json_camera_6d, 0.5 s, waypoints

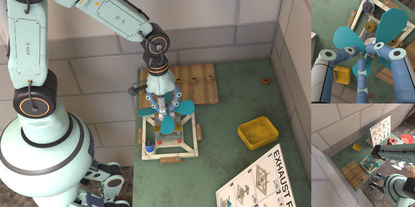R 29 19 1118, 14 77 63, 5 -64 77, 19, tips 0 -15 145, 16 5 144, -20 8 146. Base. Camera 1035, -10 -64 -77
{"arm": {"position": [0.029, 0.019, 1.118], "rotation": [-0.989, 0.077, 0.123, 0.046, -0.637, 0.770], "gripper": 0.019, "thumb": [0.000, -0.015, 0.145], "index": [0.016, 0.005, 0.144], "middle": [-0.020, 0.008, 0.146]}, "base": [0.000, 0.000, 0.000]}

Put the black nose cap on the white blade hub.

{"arm": {"position": [0.028, 0.017, 1.115], "rotation": [-0.990, 0.076, 0.122, 0.046, -0.637, 0.770], "gripper": 0.029, "thumb": [0.000, -0.024, 0.147], "index": [0.021, 0.012, 0.146], "middle": [-0.021, 0.012, 0.147]}, "base": [0.000, 0.000, 0.000]}
